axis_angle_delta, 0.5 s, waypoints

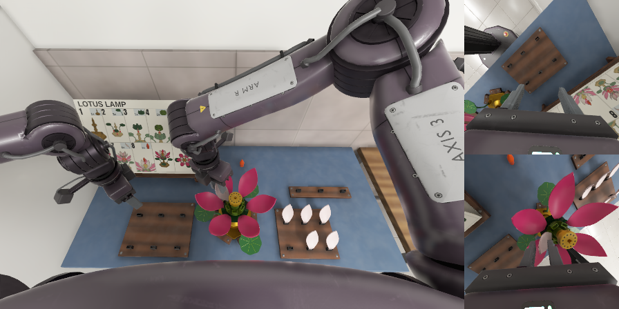R 378 44 221, -11 -16 -98, -53 -83 20, 24. L 345 299 232, 0 0 -100, 73 68 0, 70. Base. Head 0 54. Camera 129 3 741, 58 0 -81, 0 -100 0

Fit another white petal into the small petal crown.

right position: 0.5 -3.6 5.7; rotation: 0.74 -0.12 -0.66 0.6
left position: 0.0 0.0 0.0
base: 0.0 0.0 0.0
head: 0.1 0.0
